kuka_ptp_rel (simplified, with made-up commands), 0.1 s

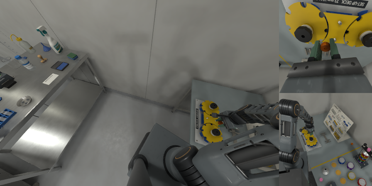R joints 25 25 120 0 35 -146, 413 -161 976, 0 0 -100, 86 52 0, 26. Torso joints 588. Base. Camera -3 204 1600, 43 28 -86, 55 -84 0

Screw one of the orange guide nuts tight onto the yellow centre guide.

PTP_REL {A1 -2.79, A2 0.22, A3 -0.22, A4 -0.82, A5 0.09, A6 -0.81}
GRIP(14.0)
